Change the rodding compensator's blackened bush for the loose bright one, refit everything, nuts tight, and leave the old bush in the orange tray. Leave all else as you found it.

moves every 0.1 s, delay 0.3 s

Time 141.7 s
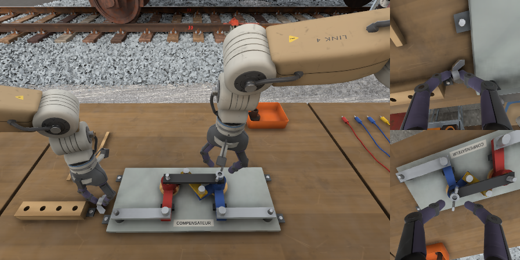C545 R517606319498600501406498533038t500472646i500527646e565518298 L429634308497599483599500483013t500514646i500484647e396533294 E500545

L501497499t500491496
L501495498
L501491498
L501486499
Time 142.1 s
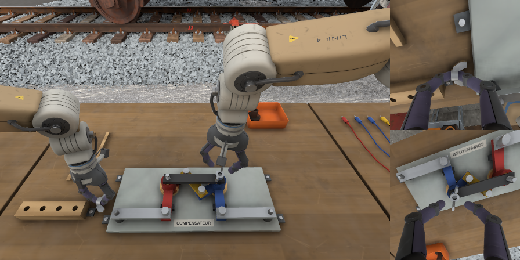C545 R517606319498600501406498533038t500472646i500527646e565518298 L429634308497599483599500483003t500510644i500490644e396533294 E500545

L501478499
L502470499
L505466499
L508465498
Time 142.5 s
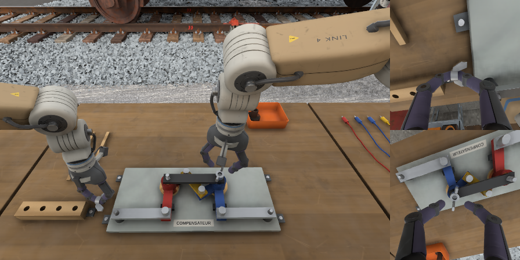C545 R517606319498600501406498533038t500472646i500527646e565518298 L429632308497599484599500483002t500509644i500490644e395531293 E500545

L512470498
L513478499499500500500
L509488499
hold
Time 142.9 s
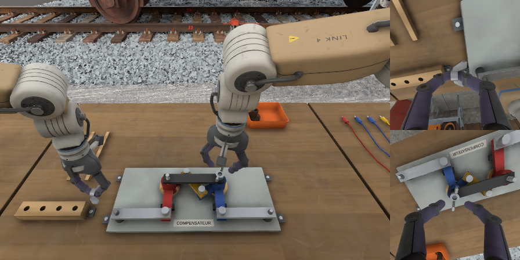C545 R517606319498600501406498533038t500472646i500527646e565518298 L431619308497599484599500483002t500509644i500490644e395524291 E500545

hold
L501498499
R501498499500500501500t500506500i500494500 L503497499
R498493501498500506500t500502500i500498500 L511489501500503495500
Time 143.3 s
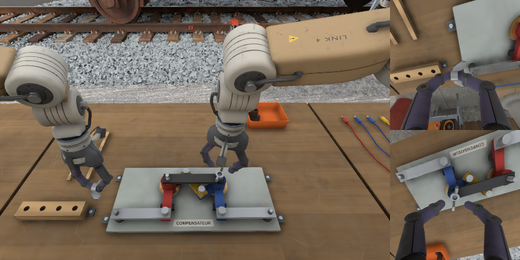C545 R517606319498600501406498533038t500472646i500527646e565518298 L434613308497599483599500483002t500509644i500490644e397521291 E500545

R493488503496501512500t500507498i500490497 L521480504500505490500
R485479506492502522500t500505500i500495500 L534467508500508484500e501487496
R479472509490503531500 L544461510499511479500
R477468511489503535500t500503501i500498502 L549468511497512477500
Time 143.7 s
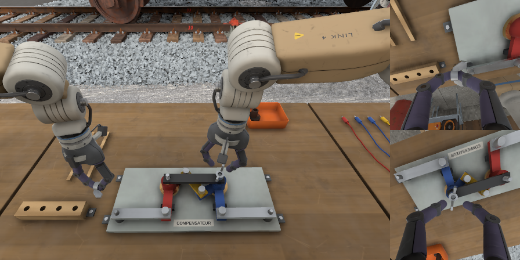C545 R515603320490599498406491533030t500476646i500523646e569518299 L438609309504598483598493480002t500509644i500490644e396519291 E500545

R478469511489502535500t500503499i500496499 L550482512496512477500
R482475509492502528500t500509497i500487496 L549493513495512477500
R488483506495502519500t500503499i500496499 L549499512494512477500
R493490502497501510500t500505498i500492497 L549501512492512477500
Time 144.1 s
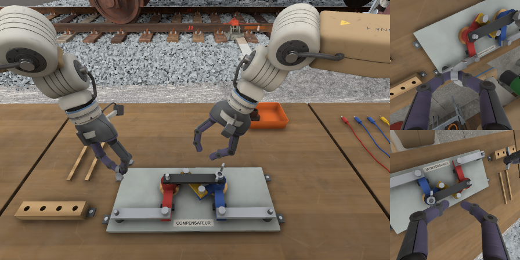C545 R504591324447584485420457541020t500481646i500518647e584526299 L458597314530593477586463465002t500509644i500490644e399518292 E500545

R497496499499500504500t500496502i500506502 L548501512492512478500
L541501510493510482500
R501499498 L530501506495507487500
L515500502497503493500
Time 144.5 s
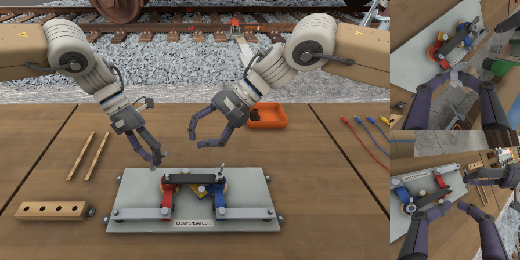C546 R500587326433572482429445544007t500486644i500510644e588531299 L479597319551576460563435458002t500509644i500490644e412526298 E500545

L505499499499501497500
hold
L499499498
hold
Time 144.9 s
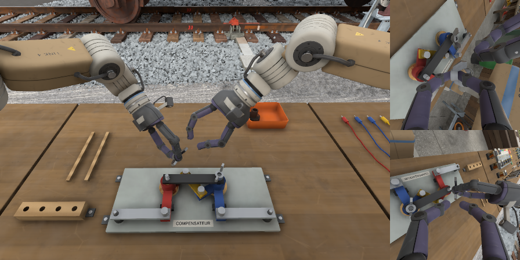C546 R500587326433572482429445544017t500483646i500517646e588531298 L487597321557567452552426457002t500509644i500490644e421530301 E500545

hold
L499500498
hold
hold
L499499497
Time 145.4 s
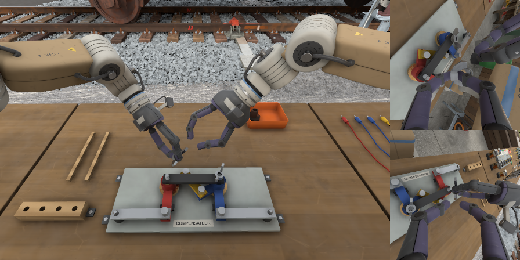C546 R500587326433572482429445544017t500483646i500517646e588531299 L487597321557567453551426457002t500509644i500490644e421530301 E500545

hold
hold
R495503497501500501500
R491508496502499502500
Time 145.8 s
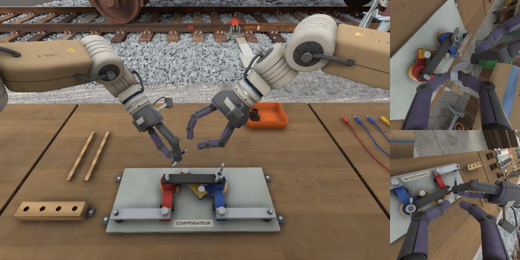C546 R500587326433572482429445544017t500483646i500517646e588531299 L487598321557567453552426457002t500509644i500490644e420531301 E500545

R488512495503499502500e495507502
R488513494504499502500
R489510495
R492506496502500501500
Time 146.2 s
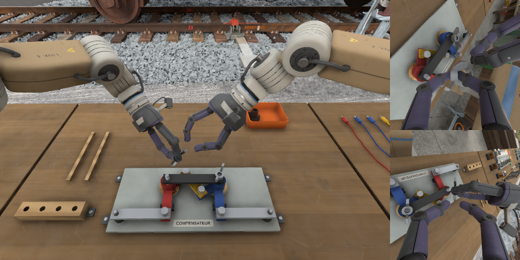C546 R497590325432571483430443542018t500483646i500517646e587533299 L486598321557567453552426457002t500509644i500490644e420531301 E500545

R496503497501500501500
R498501498501500501500
hold
hold
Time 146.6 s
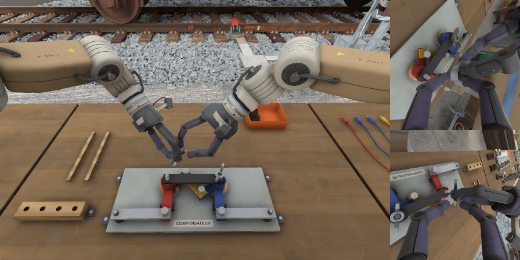C546 R493594324431571485430440540018t500483646i500517646e587536299 L487598321557567453552426457002t500509644i500490644e421531301 E500545

hold
Rt500505500i500496500
hold
Rt500505500
Rt500505500i500496500
Rt500505500i500496500
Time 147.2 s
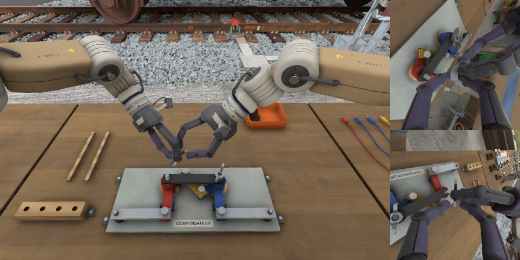C545 R493594324430570485431440540014t500485646i500516646e587536299 L487598321557567453552426457002t500509644i500490644e421531301 E500545

Rt500505500i500496500
Rt500500499i500496500
Rt500503499i500497499
Rt500508496i500489495
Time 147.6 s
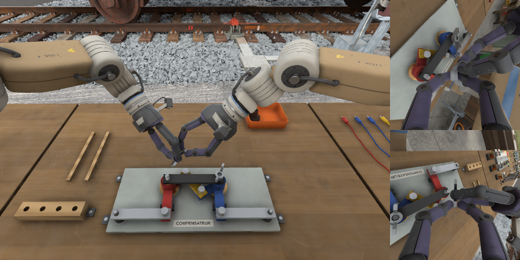C546 R493594324431570485431440540004t500490646i500511646e587536299 L486598321557567453552426457002t500509644i500490644e420531301 E500545

Rt500514494i500483492
Rt500515493i500481490
hold
R500499499i500481490
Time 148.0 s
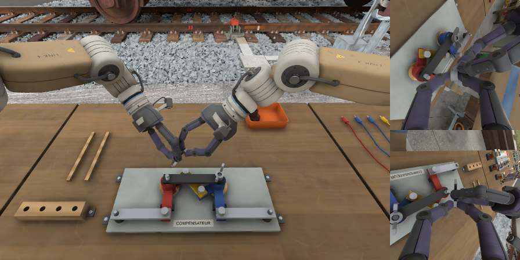C546 R493594324430570485431440540002t500491646i500510646e587536299 L487598321557567453552426457002t500509644i500490644e420531301 E500545

hold
hold
hold
Lt500496498i500506498
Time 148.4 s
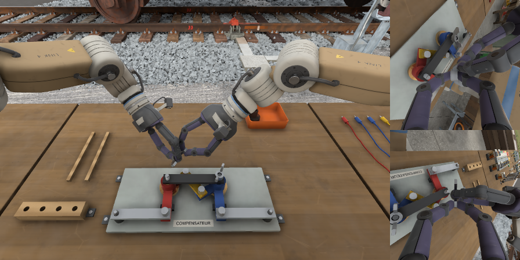C546 R493594324431570485431440540000t500492646i500509646e587536299 L486598321557567453552426457003t500509644i500490645e420531301 E500545

L500498498t500501500i500501500
Lt500502500i500498500
Lt500504500i500496500
Lt500512500i500489500
Lt500525501i500473500
Lt500522502i500474501
Li500484501
Li500496501
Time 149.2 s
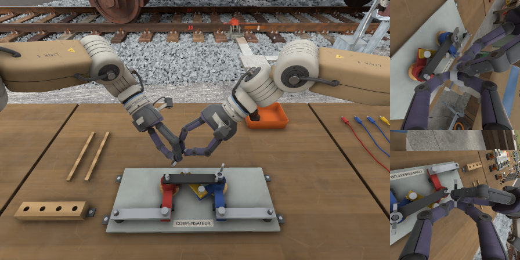C546 R493594324430570485431440540000t500492646i500509646e587536299 L487597321557567453552426457018t500517644i500483645e421531301 E500545

hold
Lt500501500
hold
L499498499
L497496500
L494492503
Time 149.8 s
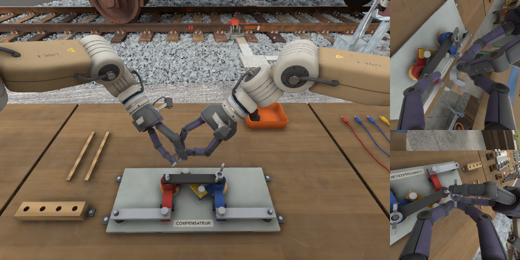C546 R493594324431570485431440540000t500492646i500509646e587536299 L487597321557567453552426457055t500536646i500464647e421531301 E500545

L490486507
L485480511
L480475514
R499498498499502498500 L474480507505497507500
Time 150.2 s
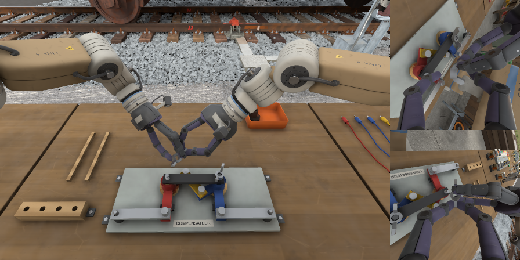C546 R493594324431570485431440540000t500492646i500509646e587536299 L485596322557567453552426458055t500536646i500464647e421529301 E500545

R497498497496505495500 L466492491512492521500
R494497496493509491500 L459501478518489531500
R491497496489513487500 L456504473521488535500e467464477
R490498497486516485500 L461505476520489532500
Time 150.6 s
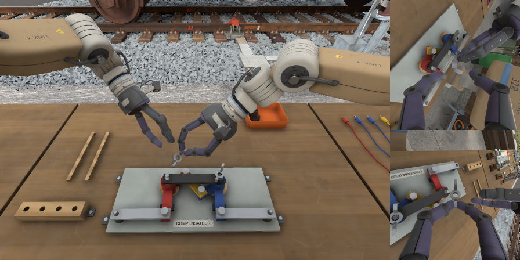C546 R493594324431571486431441541000t500492646i500509646e586536299 L477588327556570455555428457055t500536646i500464647e420523299 E500545

R490498498484517486500 L468504481517491528500
R491500498483517488500 L477503486512493522500
R492501498483516490500 L486502491508495514500e511487496
R492511498483515491500 L493501494504498508500
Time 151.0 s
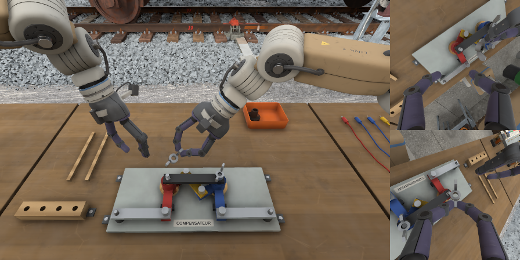C545 R490594323443581485432464564000t500492646i500509646e573531301 L458591319518598489587479456055t500536646i500464647e405506289 E500545

R493525497484513493500 L497499496
R495532497488510496500 L500499497500500501500
R498528498495505499500
R501519498499502500500
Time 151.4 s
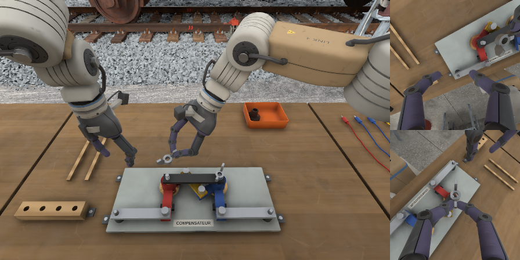C545 R486597323450583476446492583000t500492646i500509646e559533301 L451592316500600500592500460055t500536646i500464647e408502288 E500545

hold
L501498499
hold
R501498499500500500500
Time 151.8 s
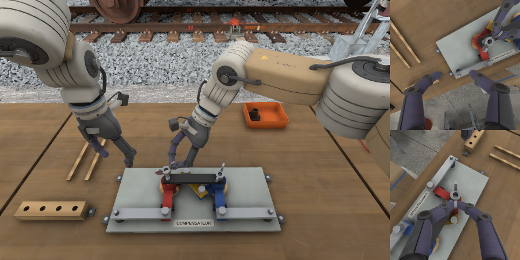C545 R485608322450582472451500587000t500492646i500509646e557538301 L451592316500600500592500460055t500536646i500464647e408502288 E500545

hold
R501499498
hold
hold
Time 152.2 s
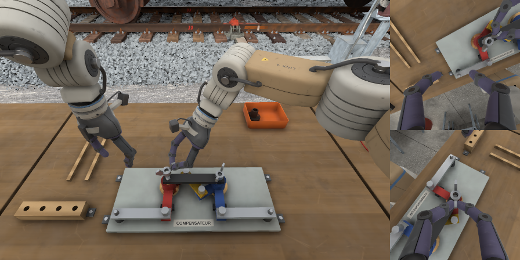C545 R485608322450582473451500587000t500492646i500509646e557538301 L451592316500600500592500460055t500536646i500464647e408502288 E500545

R502498497 L502498498
hold
hold
hold
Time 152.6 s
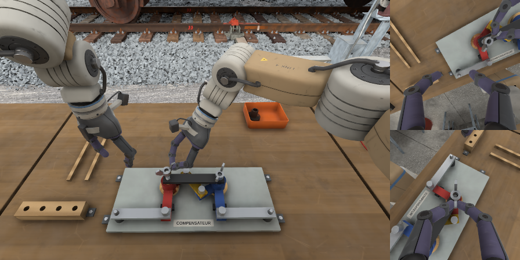C545 R485608322450582472451500587000t500492646i500509646e557538301 L451592316500600500592500460055t500536646i500464647e408502288 E500545

R501500497499500501500
R501501497498500502500
R501504497
R501507498
R501509498
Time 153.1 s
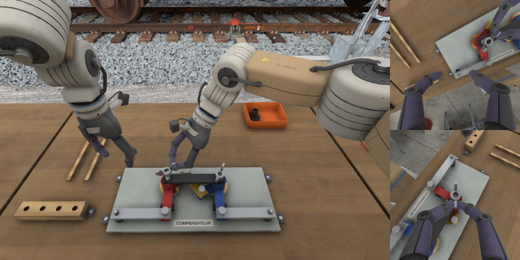C545 R485608322450582472451500587000t500492646i500509646e558539301 L452592316500600500592500460055t500536646i500464647e408502288 E500545

R501508498
R501504498
hold
hold
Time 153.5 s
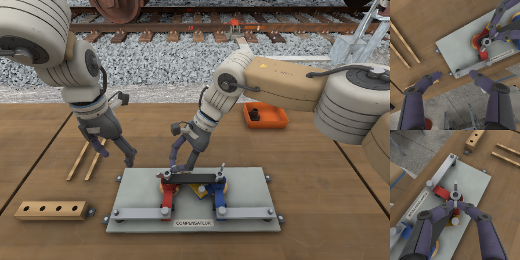C545 R485612322449581471451501587000t500492646i500509646e557542301 L452592316500600500592500460055t500536646i500464647e408502288 E500545

Rt500510495i500485493
Rt500503499i500495498
Rt500499500i500501500
Rt500497500i500503500
Rt500495500i500505500
Rt500481500i500517500
Rt500475500i500525500
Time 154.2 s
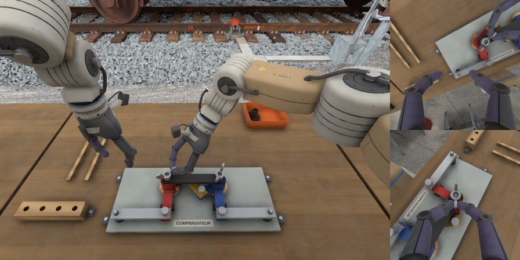C545 R485612322449581471451501587004t500490646i500511646e557542301 L452592316500600500592500460055t500536646i500464647e408502288 E500545

Rt500479500i500520500
Ri500512500
Rt500496500
hold
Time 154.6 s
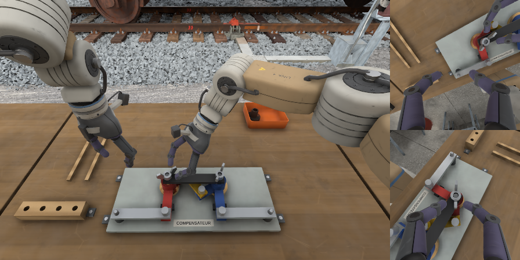C545 R485612322449581471451501587041t500471646i500528647e557542301 L452592316500600500592500460055t500536646i500464647e408502288 E500545

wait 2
R502498498
R503497499
R504494500
R506490500 L502499499
R505485500 L510499499
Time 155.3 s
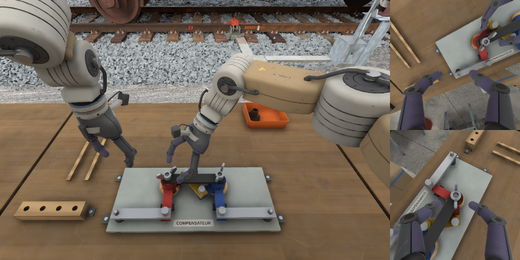C545 R485612322449581471451501587055t500464646i500536646e557542301 L452592316500600500592500460055t500536646i500464647e408502288 E500545

R503482499 L519499499
R503484498501499499500 L528502498
R507488498502496497500 L533508498
R519492498505489492500 L532521499
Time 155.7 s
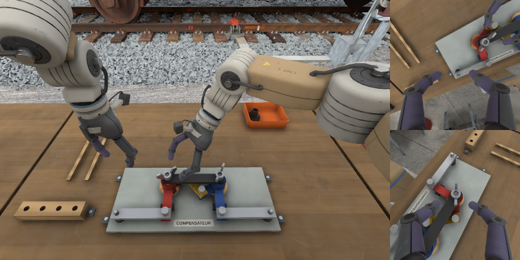C545 R487609323449581471451501587055t500464646i500536646e559540301 L453592316500600500592500460055t500536646i500464647e410502288 E500545

R532495498509482487500 L526533499
R541497498514475484500e491467494 L515536499501500500500
R546497497517472483500e501467494 L506530499
R550497495520471483500e513469495 L501522498
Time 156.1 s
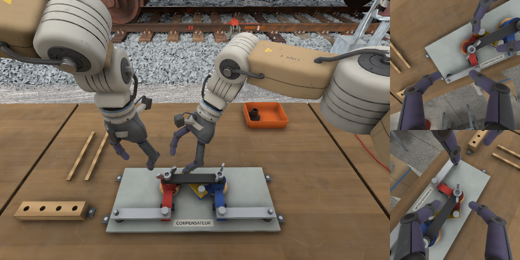C545 R492604323459586471442500582055t500464646i500536646e555531300 L466598316500600499592500460055t500536646i500464647e422508294 E500545

R549498495520472485500e520475496 L500514498
R541499496517477489500e521480496 L500507499
R530502497513483493500
R517508498508490496500 L500499499
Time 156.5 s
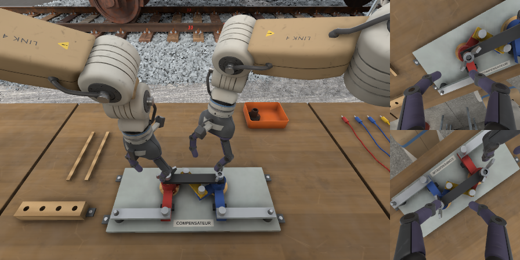C545 R512604323489598485415499553055t500464646i500536646e562518298 L469610316500600500592500460055t500536646i500464647e425514297 E500545

R506515498
R500517498
R499514499
R500508499
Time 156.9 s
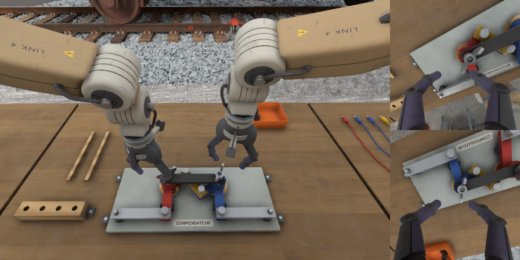C545 R523606323500600500406500533055t500464646i500536646e567516298 L469612316500600500592500460055t500536646i500464647e425515298 E500545

hold
hold
hold
hold
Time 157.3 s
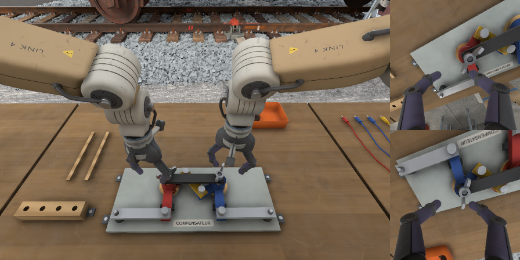C545 R523612323500600500406500534055t500464646i500536646e566519299 L469612316500600500592500460055t500536646i500464647e425515297 E500545

hold
R500499500 L499499499
hold
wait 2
R510498498500499500500 L492499505
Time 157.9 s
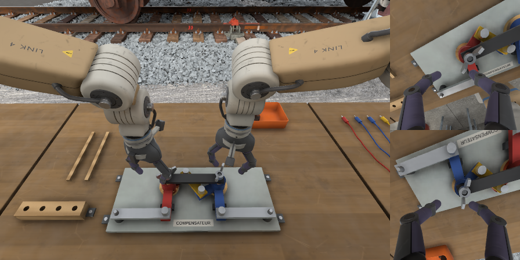C545 R523612323500600500406500534055t500464646i500536646e566519299 L469612316500600500592500460055t500536646i500464647e425515297 E500545

R520498495 L485499514
R524499482500498500500 L490498528
R520499468500497500500 L503499536
R497499465500496500500i500496500e504497499 L524499525
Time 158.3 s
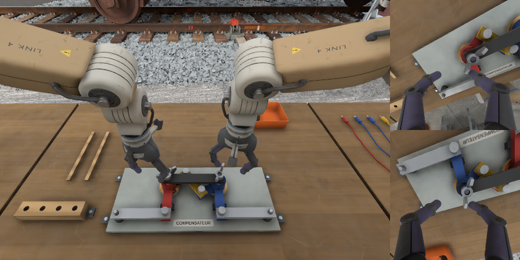C545 R526612322500600500406500533058t500464646i500538647e570519299 L466612319500600500592500460057t500538646i500464647e423515297 E500545

R473499473500495500500e478498501 L539499504t500498500
R463499498499495500500i500496500e464502502 L531499477
R467500523499495500500e462505501 L511499460t500502500
R493500536500496500500 L482499466t500503500
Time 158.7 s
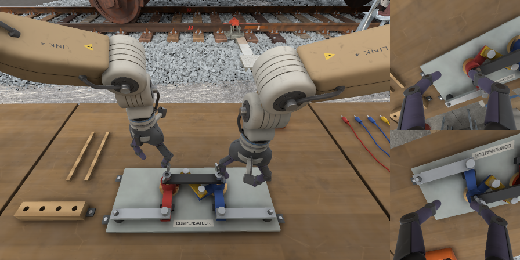C546 R526612311500600501404500528054t500464646i500535646e572517298 L473612328500600500592500460053t500534646i500464647e433518298 E500545

R519499534501496500500i500504501 L463500483t500503500
R537499513501496500500i500504500 L464500510t500501500
R538499485501496500500i500501500 L480499532
R517500466500496500500 L508499535
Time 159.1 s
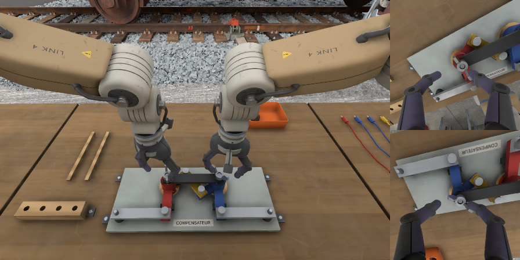C545 R521612321500600500403500523054t500464646i500534647e564518299 L472612317500600501592500460056t500537646i500464647e430516298 E500545

R491500462500496500500i500496500 L531498523t500497500
R469499480499496500500i500495500e472499501 L538499496t500498500
R461499503499495500500 L529499471
R474499527500495500500i500501500 L502500461500501500500t500502500
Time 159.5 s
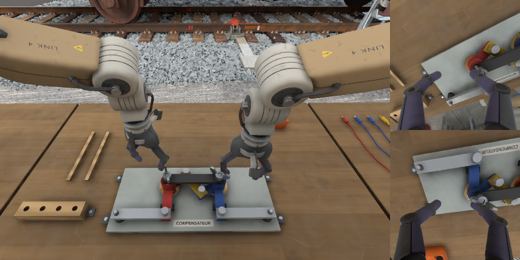C546 R530612315500600501401499517059t500464646i500539647e576517298 L468612328500600500592500460056t500537646i500464647e426517298 E500545

R497500539500496500500i500504500 L476500467t500503500
R525500528500496500500i500504500 L463499492t500503500
R540499506501496500500i500502500 L465499518
R532499478501496500500 L488499534
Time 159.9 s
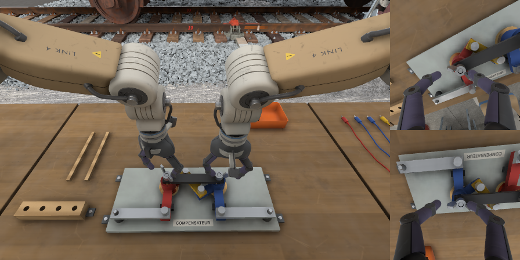C545 R520612322500600500401500510054t500464646i500534647e564518299 L473613317500600500591500459056t500537646i500464647e428517299 E500545

R511500462500497500500e517494497 L515499535t500496500
R483500467500496500500i500496499 L534499515
R465499483500495499500i500496499 L539499490t500498500
R464499511499495499500i500499500 L521499467t500501500e508495498
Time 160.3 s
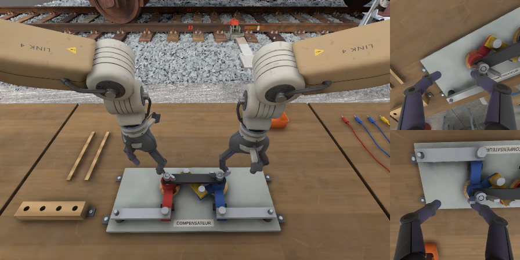C545 R531613319499600500400499505059t500464646i500539647e574517298 L465613326500600499591500459057t500538646i500464647e424518298 E500545

R477499533499496500500i500502501 L496500459e484494499
R506499536500496500500i500504501 L471500474t500503501e467495499
R531499525501496500500 L460500497t500502500
R538500497501496500500i500501500 L472499523
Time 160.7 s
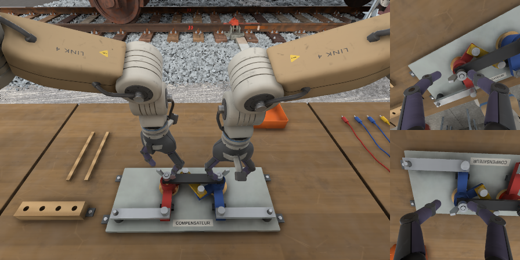C545 R519613320500600499400500498053t500464646i500533646e562518298 L475613319499600500591501459054t500535646i500464647e431517299 E500545

R529500472501497500500i500498500 L495499537
R502500462500496500500i500496500 L521498530t500497500
R477499469500496500500e484498500 L538498510
R463499492499495500500i500497500e465501501 L535499483
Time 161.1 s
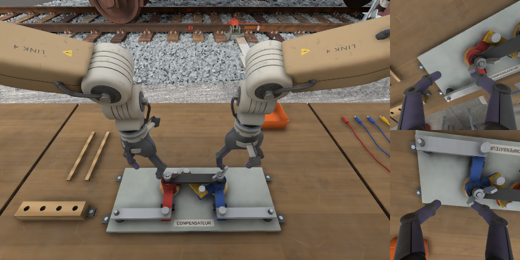C545 R530613323500600500400500493059t500464646i500539647e570517298 L465613323500600500591500459058t500539646i500464647e423517298 E500545

R464499518500495500500 L517500462
R487500533500496500500i500503500 L489500465
R513499535500497500500i500504500 L467499479t500503500
R526499522501498500500 L466499497
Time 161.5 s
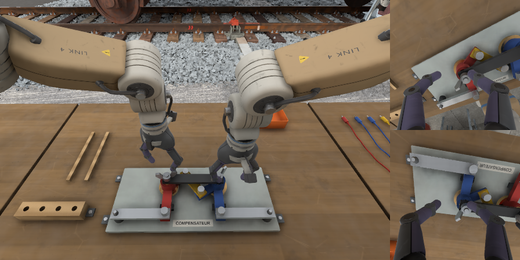C545 R519613318500600500401500487052t500464646i500532646e563517298 L476613322499600500591501459053t500534646i500464647e433519299 E500545

R526499505501498500500 L476499509
R520499494 L487499513t500497500
R514499492 L493498511t500495500
Ri500493500
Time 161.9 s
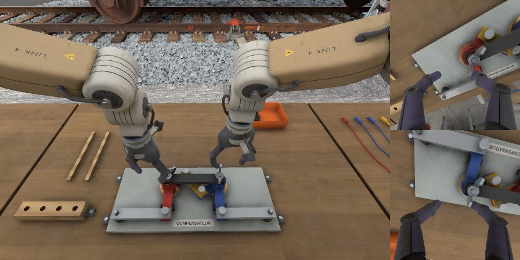C545 R527613327500600500402500483059t500464646i500539647e567517298 L465614319500600500591500459059t500540646i500464647e422518298 E500545

R504499495i500490500 L498498505t500490499
Ri500488500 Lt500488499
Ri500486499 Lt500486499
Ri500484499 Lt500485498
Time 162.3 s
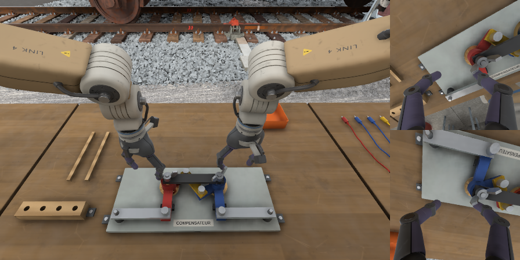C545 R530613326499600501401500483064t500464646i500544647e571517298 L464614321500600499591500458064t500545647i500464647e422518298 E500545

Ri500483498 Lt500483498
Ri500482498 Lt500482498
Ri500481497 Lt500482498
Ri500480497 Lt500481497
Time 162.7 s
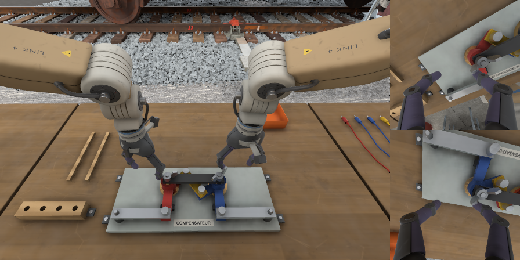C545 R530613326499600501401500483063t500464646i500543647e571517298 L464614321500600499591500458062t500543646i500464647e422518298 E500545

Ri500479497 Lt500481497
Ri500478497 Lt500481497
Ri500478496 Lt500482497
Ri500477496
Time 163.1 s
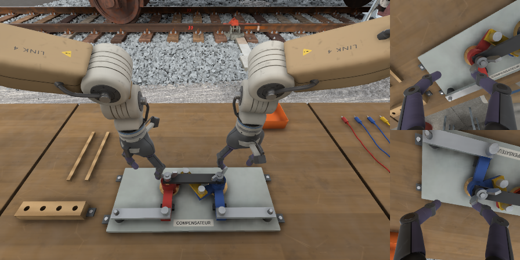C545 R530613326499600501401500483062t500464646i500542647e571517298 L464614321500600499591500458059t500540646i500464647e422518298 E500545

Ri500477496 Lt500484496
Ri500476496
R506500495i500476495 L499498505
R510500490499499499500i500476495 L499498512502497500500
